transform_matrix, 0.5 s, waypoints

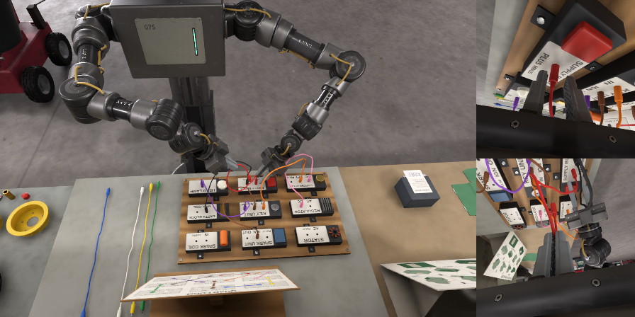R 510 191 292, -12 60 -79, -98 -19 0, 2. L 421 300 81, 20 -53 -82, 93 36 0, 24. Base. Camera 1059 180 1032, -61 3 -79, 5 100 0
right matrix: 0.144 -0.983 -0.117 0.510 -0.775 -0.186 0.604 0.191 -0.615 0.004 -0.788 0.292; gripper: 0.002
left matrix: -0.296 0.934 0.199 0.421 0.769 0.357 -0.530 0.300 -0.566 -0.004 -0.824 0.081; gripper: 0.024
base: 0.000 0.000 0.000

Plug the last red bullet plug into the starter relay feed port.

right matrix: 0.122 -0.983 -0.140 0.486 -0.668 -0.186 0.721 0.217 -0.734 0.006 -0.679 0.322; gripper: 0.000
left matrix: -0.294 0.934 0.202 0.432 0.768 0.356 -0.532 0.339 -0.569 -0.001 -0.822 0.211; gripper: 0.070
